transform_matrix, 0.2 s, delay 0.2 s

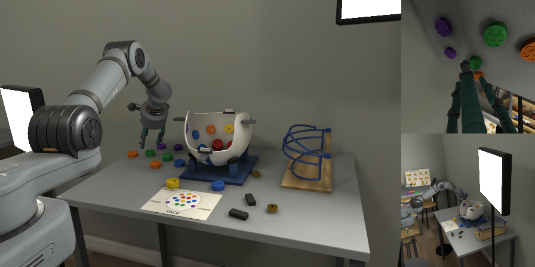R 801 180 69, 41 49 -77, -49 -59 -64, 61. Base. Camera -196 -488 437, 88 38 -29, 38 -92 -7
matrix: 0.765 -0.493 0.414 0.801 -0.644 -0.588 0.489 0.180 0.003 -0.641 -0.768 0.069; gripper: 0.061
base: 0.000 0.000 0.000

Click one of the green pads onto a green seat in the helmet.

matrix: 0.765 -0.491 0.416 0.803 -0.643 -0.589 0.489 0.181 0.005 -0.641 -0.767 0.061
base: 0.000 0.000 0.001
